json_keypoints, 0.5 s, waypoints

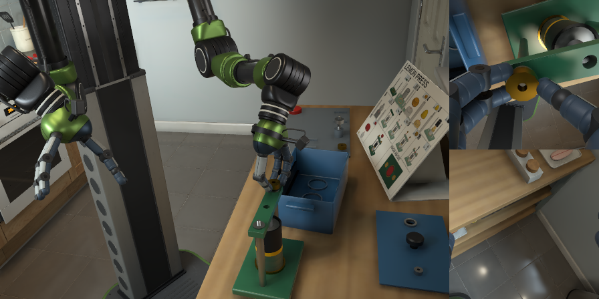R 456 -356 333, 67 -24 -71, 1 -95 32, 126, tips 0 -75 146, 12 74 147, -12 74 147. L 585 1 202, 1 1 -100, 12 -99 -1, 19, tips 0 19 144, 12 -18 146, -12 -17 145. Base. Camera 1102 -579 707, -67 58 -47, 69 72 -9
{"right": {"points": [375.8, -328.1, 417.7, 455.2, -287.3, 309.3, 456.1, -425.6, 356.2], "thumb": [0.0, -74.9, 145.6], "index": [11.5, 73.7, 146.7], "middle": [-11.5, 73.7, 146.7]}, "left": {"points": [584.1, -0.1, 321.7, 587.2, -18.8, 201.6, 582.5, 20.3, 201.9], "thumb": [0.0, 18.9, 143.8], "index": [11.5, -18.4, 145.9], "middle": [-11.5, -16.8, 145.5]}, "base": [0.0, 0.0, 0.000]}

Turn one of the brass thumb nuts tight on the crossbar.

{"right": {"points": [375.5, -328.0, 417.8, 454.9, -287.2, 309.4, 455.8, -425.6, 356.3], "index": [11.5, 73.6, 146.8], "middle": [-11.5, 73.6, 146.8]}, "left": {"points": [584.5, 1.1, 322.3, 578.0, -20.8, 202.4, 591.4, 21.8, 202.2], "thumb": [0.0, 21.5, 144.3], "index": [11.5, -20.7, 146.2], "middle": [-11.5, -19.1, 145.7]}, "base": [-0.1, 0.1, 0.001]}
